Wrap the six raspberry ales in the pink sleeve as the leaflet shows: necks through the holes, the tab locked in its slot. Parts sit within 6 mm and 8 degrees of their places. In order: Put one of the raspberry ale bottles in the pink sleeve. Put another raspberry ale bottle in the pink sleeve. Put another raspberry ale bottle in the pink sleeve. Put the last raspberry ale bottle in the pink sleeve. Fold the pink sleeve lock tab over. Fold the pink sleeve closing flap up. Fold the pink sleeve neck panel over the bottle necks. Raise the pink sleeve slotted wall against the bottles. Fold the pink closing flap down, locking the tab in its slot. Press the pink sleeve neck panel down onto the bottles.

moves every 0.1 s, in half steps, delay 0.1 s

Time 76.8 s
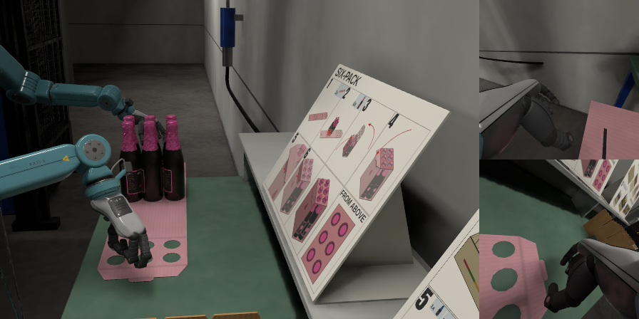C519 R446625455493600506572509431026t516518609i516575611m506544573e371574427 L430624641540584464439495421042t515493622i515415621m507457574e323574638

R501530504t500502499i500497496m500500499 L499562504483500472500
R500530503t500496498i499504497m500500502 L497566500485502470500
R499528501t500496498i500504498 L499562493485502473500
R500524503 L502548484488500479500
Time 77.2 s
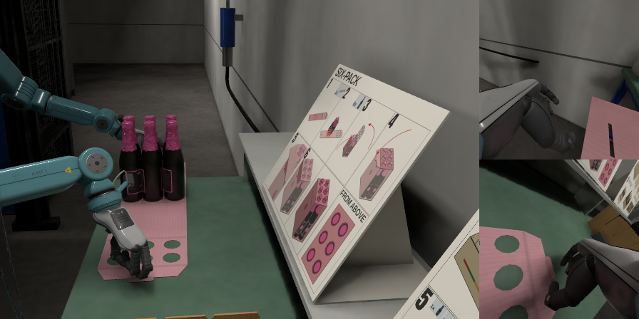C519 R447632456493600506572509431026t516519607i516575608m506544573e371577429 L430638641557567453437498422043t514493621i515413621m506457574e322577634

R499522504m500500501 L505528468493498487500
R500518506i500501500 L506504449497500494500t501501500
R500510506 L505470456
R500502508 L502438473
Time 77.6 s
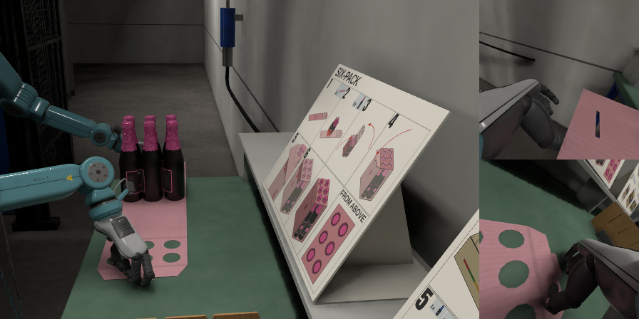C519 R447636457493600506572509431029t516516607i516578607m506543574e370578431 L431640633561562451437499422044t515493621i515413621m506457574e322582630

R497502514499500499500 L502416479t499500500
R497502517497500497500 L503404475
R497502511496500496500i500500501 L505404462
R500502508496498493500 L508412448t499500500
